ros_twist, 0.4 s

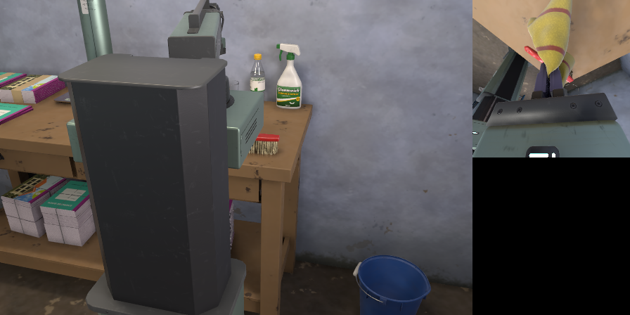R 566 142 1132, 0 0 -100, 87 -50 0, 3. Base. Camera -811 -327 1525, 86 24 -45, 26 -97 -2

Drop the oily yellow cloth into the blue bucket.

twist: {linear: {x: 0.000, y: 0.000, z: 0.000}, angular: {x: 0.00, y: 0.00, z: 0.00}}
gripper: {position: 0.005}
cmd_vel: {linear: {x: -0.002, y: -0.196}, angular: {z: 0.004}}
